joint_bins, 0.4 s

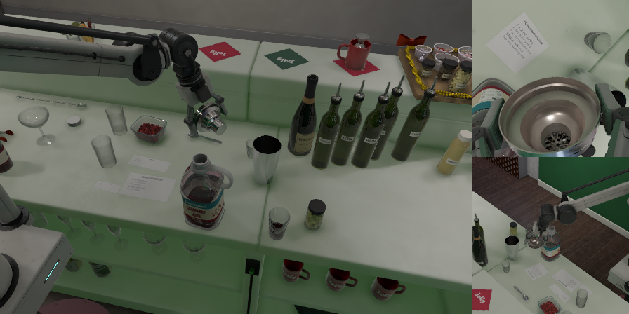R joints -50 18 113 -6 76 88, 488 507 233, 24 13 -96, 58 77 25, 95. Torso joints 280. Base. Camera 714 -237 853, -14 70 -70, 98 21 1

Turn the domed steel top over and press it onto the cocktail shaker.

116 146 165 24 89 135 144 128 128 128 128
